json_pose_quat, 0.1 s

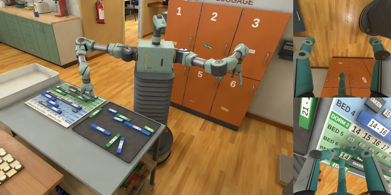R 221 -504 63, 1 1 -100, -55 -84 -1, 20, tips 0 -16 144, 17 8 145, -17 9 145. L 182 581 257, 0 0 -100, 0 -100 0, 142, tips 0 82 147, 71 -41 147, -71 -41 147. Base. Camera 1407 -108 904, -83 4 -56, 1 100 6
{"right": {"position": [0.221, -0.504, 0.063], "rotation": [0.003, -0.958, 0.287, -0.002], "gripper": 0.020, "thumb": [0.000, -0.016, 0.144], "index": [0.017, 0.008, 0.145], "middle": [-0.017, 0.009, 0.145]}, "left": {"position": [0.182, 0.581, 0.257], "rotation": [0.000, 1.000, 0.000, -0.001], "gripper": 0.142, "thumb": [0.000, 0.082, 0.147], "index": [0.071, -0.041, 0.147], "middle": [-0.071, -0.041, 0.147]}, "base": [0.000, 0.000, 0.000]}

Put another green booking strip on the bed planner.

{"right": {"position": [0.218, -0.508, 0.059], "rotation": [0.003, -0.961, 0.275, 0.000], "gripper": 0.005, "thumb": [0.000, -0.001, 0.136], "index": [-0.011, -0.003, 0.127], "middle": [0.011, -0.001, 0.127]}, "left": {"position": [0.182, 0.581, 0.256], "rotation": [0.001, 1.000, 0.000, -0.001]}}
